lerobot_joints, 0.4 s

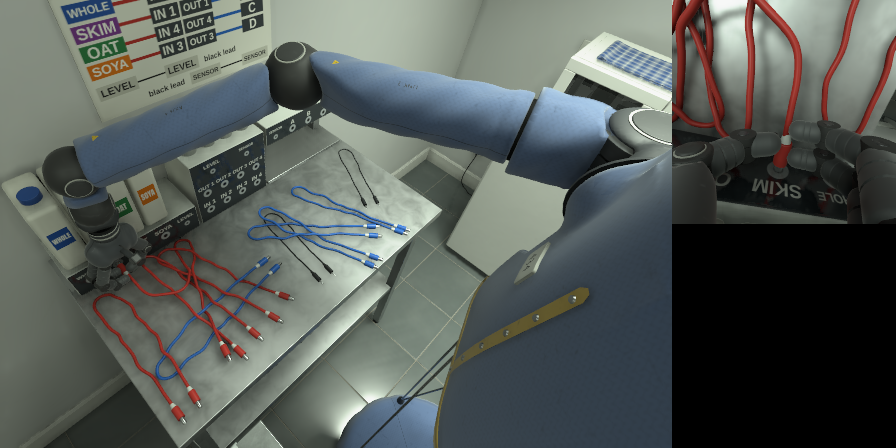R joints 85 3 -105 61 -72 -1 66, 918 92 35, 9 0 -100, 13 99 1, 6, tips 0 -14 158, 15 14 160, -15 14 160. Torso joints 801. Base. Camera 303 347 898, 22 -60 -77, -89 -45 10
{"j1.pos": 85.4, "j2.pos": 3.4, "j3.pos": -105.5, "j4.pos": 60.7, "j5.pos": -71.5, "j6.pos": -1.0, "j7.pos": 65.7, "grip.pos": 4, "thumb_x.pos": 0.0, "thumb_y.pos": -14.4, "thumb_z.pos": 158.1, "index_x.pos": 15.2, "index_y.pos": 14.0, "index_z.pos": 159.8, "middle_x.pos": -15.2, "middle_y.pos": 14.2, "middle_z.pos": 159.7, "t1.pos": 800.6, "forward.pos": 0.0, "left.pos": 0.0, "turn_left.pos": 0.0}

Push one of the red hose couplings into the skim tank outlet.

{"j1.pos": 85.3, "j2.pos": 2.7, "j3.pos": -105.7, "j4.pos": 57.8, "j5.pos": -71.3, "j6.pos": 0.0, "j7.pos": 63.7, "grip.pos": 0, "thumb_x.pos": 0.0, "thumb_y.pos": -0.9, "thumb_z.pos": 150.6, "index_x.pos": 15.2, "index_y.pos": 4.5, "index_z.pos": 154.3, "middle_x.pos": -15.2, "middle_y.pos": 1.7, "middle_z.pos": 153.7, "t1.pos": 800.5, "forward.pos": 0.1, "left.pos": 0.0, "turn_left.pos": 0.0}
